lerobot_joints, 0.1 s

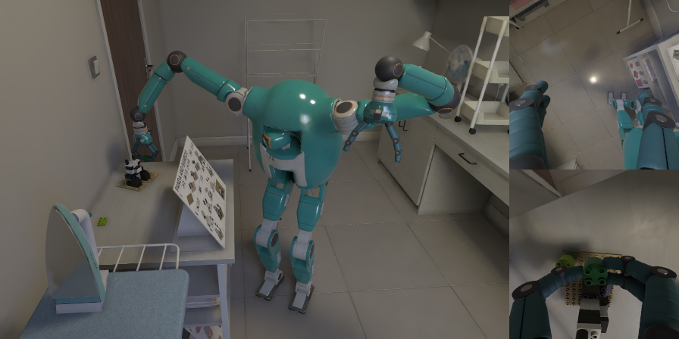R joints 24 124 -66 93 -37 40 36, 237 -665 821, 0 2 -100, -26 97 2, 23, tips 0 -21 129, 12 18 130, -12 19 130. L joints 85 114 -28 117 -62 102 -52, 359 379 1152, 22 0 -97, 0 -100 0, 126, tips 0 75 145, 12 -74 147, -12 -74 147. Torso joints 430. Base. Camera 1335 498 1618, -77 -40 -49, -46 89 -1
{"right_j1.pos": 24.1, "right_j2.pos": 123.5, "right_j3.pos": -66.4, "right_j4.pos": 92.9, "right_j5.pos": -36.9, "right_j6.pos": 39.8, "right_j7.pos": 35.7, "right_grip.pos": 18, "right_thumb_x.pos": 0.0, "right_thumb_y.pos": -21.1, "right_thumb_z.pos": 128.8, "right_index_x.pos": 11.5, "right_index_y.pos": 18.3, "right_index_z.pos": 130.3, "right_middle_x.pos": -11.5, "right_middle_y.pos": 19.0, "right_middle_z.pos": 130.2, "left_j1.pos": 85.3, "left_j2.pos": 114.4, "left_j3.pos": -28.4, "left_j4.pos": 117.4, "left_j5.pos": -61.6, "left_j6.pos": 101.7, "left_j7.pos": -51.9, "left_grip.pos": 100, "left_thumb_x.pos": 0.0, "left_thumb_y.pos": 75.1, "left_thumb_z.pos": 145.4, "left_index_x.pos": 11.5, "left_index_y.pos": -74.1, "left_index_z.pos": 146.5, "left_middle_x.pos": -11.5, "left_middle_y.pos": -74.1, "left_middle_z.pos": 146.5, "t1.pos": 430.2, "forward.pos": 0.0, "left.pos": 0.0, "turn_left.pos": 0.0}

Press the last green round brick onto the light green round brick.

{"right_j1.pos": 25.0, "right_j2.pos": 116.2, "right_j3.pos": -61.9, "right_j4.pos": 77.5, "right_j5.pos": -39.2, "right_j6.pos": 49.9, "right_j7.pos": 34.6, "right_grip.pos": 6, "right_thumb_x.pos": 0.0, "right_thumb_y.pos": -9.6, "right_thumb_z.pos": 124.0, "right_index_x.pos": 11.5, "right_index_y.pos": 8.8, "right_index_z.pos": 126.5, "right_middle_x.pos": -11.5, "right_middle_y.pos": 9.4, "right_middle_z.pos": 126.4, "left_j1.pos": 85.3, "left_j2.pos": 114.3, "left_j3.pos": -28.3, "left_j4.pos": 117.4, "left_j5.pos": -61.6, "left_j6.pos": 101.7, "left_j7.pos": -51.9, "left_grip.pos": 100, "left_thumb_x.pos": 0.0, "left_thumb_y.pos": 75.1, "left_thumb_z.pos": 145.4, "left_index_x.pos": 11.5, "left_index_y.pos": -74.1, "left_index_z.pos": 146.5, "left_middle_x.pos": -11.5, "left_middle_y.pos": -74.1, "left_middle_z.pos": 146.5, "t1.pos": 430.2, "forward.pos": 0.1, "left.pos": 0.0, "turn_left.pos": 0.0}
